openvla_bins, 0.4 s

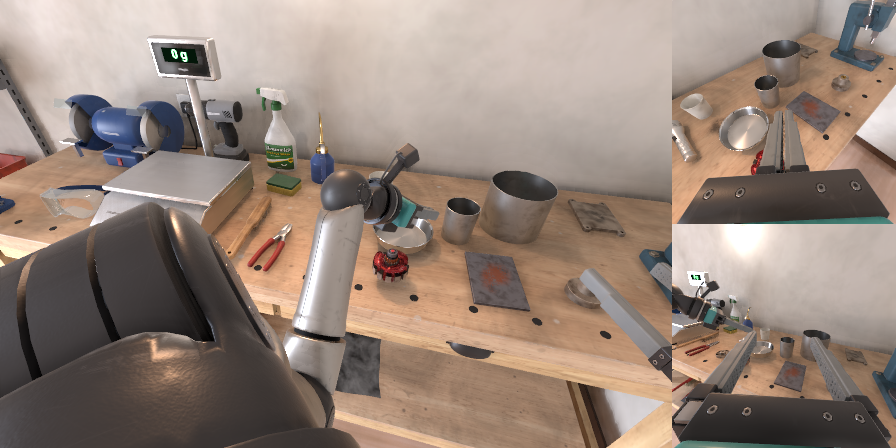R 331 61 372, -12 -61 78, 99 -6 11, 80. L 173 -20 611, 70 8 71, 59 48 -64, 2. Camera 551, 0 -80 -61

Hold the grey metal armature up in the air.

128 128 128 128 128 128 255 113 138 132 128 125 126 127
